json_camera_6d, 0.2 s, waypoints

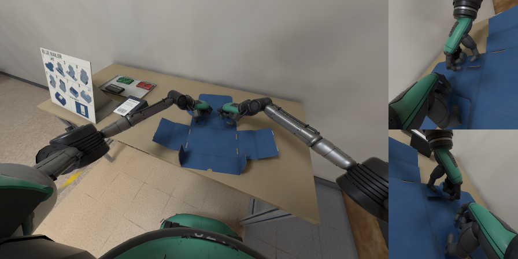R 156 -45 677, -9 57 81, -59 -69 42, 19, tips 17 23 107, 17 70 108, 6 43 74, -10 40 66, -22 39 59. L 50 -57 690, 14 59 80, -80 54 -26, 19, tips 16 -23 107, 17 -70 108, 6 -43 74, -10 -40 66, -21 -39 60. Base. Head 10 45. Camera 1310, -2 -63 -77
{"right": {"position": [0.156, -0.045, 0.677], "rotation": [-0.803, 0.445, -0.397, -0.591, -0.688, 0.422], "gripper": 0.019, "thumb": [0.017, 0.023, 0.107], "index": [0.017, 0.070, 0.108], "middle": [0.006, 0.043, 0.074], "ring": [-0.010, 0.040, 0.066], "little": [-0.022, 0.039, 0.059]}, "left": {"position": [0.050, -0.057, 0.690], "rotation": [0.585, 0.600, -0.546, -0.800, 0.540, -0.264], "gripper": 0.019, "thumb": [0.016, -0.023, 0.107], "index": [0.017, -0.070, 0.108], "middle": [0.006, -0.043, 0.074], "ring": [-0.010, -0.040, 0.066], "little": [-0.021, -0.039, 0.060]}, "base": [0.000, 0.000, 0.000], "head": [0.176, 0.780]}

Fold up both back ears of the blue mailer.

{"right": {"position": [0.174, -0.070, 0.643], "rotation": [-0.803, 0.445, -0.397, -0.590, -0.689, 0.421], "gripper": 0.019, "thumb": [0.017, 0.024, 0.107], "index": [0.017, 0.070, 0.108], "middle": [0.006, 0.044, 0.073], "ring": [-0.011, 0.040, 0.066], "little": [-0.021, 0.039, 0.059]}, "left": {"position": [0.029, -0.086, 0.658], "rotation": [0.585, 0.600, -0.546, -0.799, 0.540, -0.263], "gripper": 0.019, "thumb": [0.017, -0.023, 0.107], "index": [0.016, -0.071, 0.108], "middle": [0.006, -0.044, 0.074], "ring": [-0.010, -0.040, 0.066], "little": [-0.021, -0.039, 0.060]}, "base": [0.000, 0.000, 0.000], "head": [0.176, 0.780]}
